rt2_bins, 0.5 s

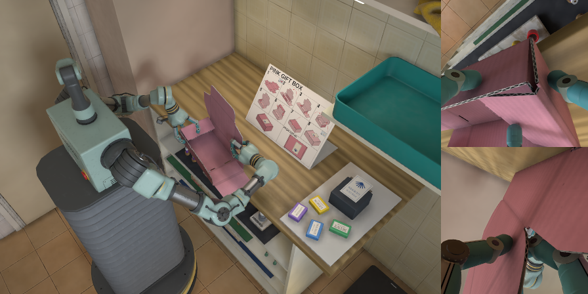R 529 -141 900, 5 98 -20, -99 7 9, 0, tips 0 -10 144, 3 3 141, -7 4 143. L 431 67 864, 21 -28 -94, 17 95 -24, 74, tips 0 45 147, 40 -23 146, -39 -22 146. Base. Camera -184 -1024 2191, 38 53 -76, 77 -63 -5

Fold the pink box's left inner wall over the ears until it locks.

0 128 128 128 128 128 128 251 128 125 130 131 130 131 125 129 131 129 128 126 134 139 127 123 128 128 128 127 128 129 127 128 129 128 128 128
